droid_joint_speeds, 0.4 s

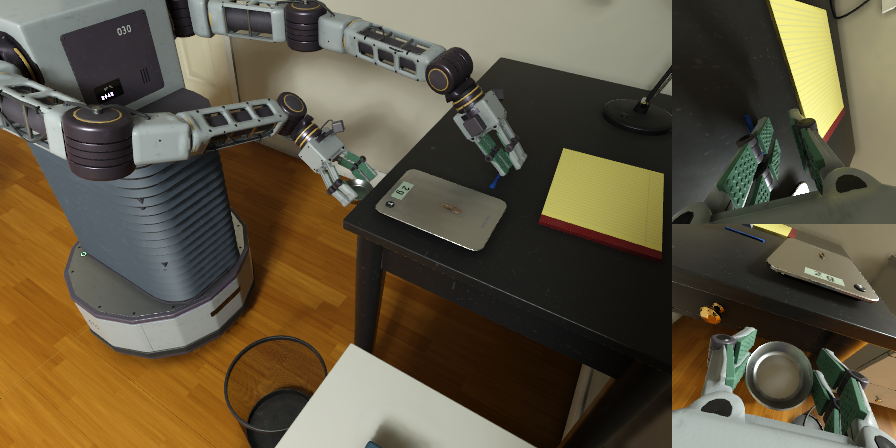R joints 88 3 -103 85 -150 75 -83, 674 145 711, 83 2 -55, 2 -100 -1, 77. L joints 90 22 -90 34 78 -43 107, 951 311 794, 74 0 -68, 68 0 74, 23. Torso joints 82. Camera 1074 -563 1335, -40 62 -67, 84 55 1

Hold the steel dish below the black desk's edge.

[-0.01, 0.01, -0.05, -0.20, 0.02, -0.18, -0.04, 0.39, -0.01, 0.00, 0.00, 0.00, 0.00, 0.01, 0.00, 0.79, 0.010]
